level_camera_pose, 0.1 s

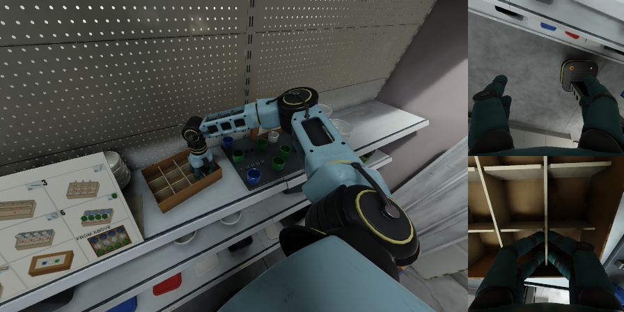R -125 502 418, 0 100 0, 78 0 62, 1, tips 18 -8 131, 19 9 131, -19 9 131, -19 -8 131. L -520 419 -162, 0 100 0, 74 0 67, 112, tips 19 66 131, 19 -66 131, -19 -66 131, -19 66 131. Base. Head -42 43. Camera 543, 0 69 73, 100 0 0
R469626355500600500578500562001t500500500i500500500m500500500r500500500 L370605209500600500574500567112t500500500i500500500m500500500r500500500 B500500500 E500500

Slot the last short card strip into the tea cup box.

R469626355500600500578500562011t500494500i500506500m500506500r500493500
